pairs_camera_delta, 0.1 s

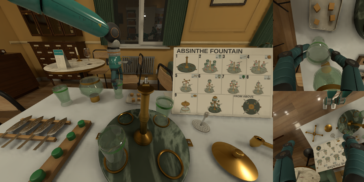R 343 -147 -65, 0 87 50, -91 -21 37, 126, tips 0 -75 146, 12 74 147, -12 74 147. L -103 -39 497, 0 87 50, -9 50 -86, 46, tips 0 33 145, 12 -30 147, -12 -31 147. Base. Head 25 30. Camera 300, 0 -87 -50

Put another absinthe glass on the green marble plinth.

R: position x=+0 y=+0 z=+0 | L: position x=+1 y=-3 z=-4 grip=-16 thumb thumb_x=+0 thumb_y=-15 thumb_z=-3 index index_x=+0 index_y=+10 index_z=-2 middle middle_x=+0 middle_y=+11 middle_z=-2 | base forward=+0 left=+0 turn_left=+0.0
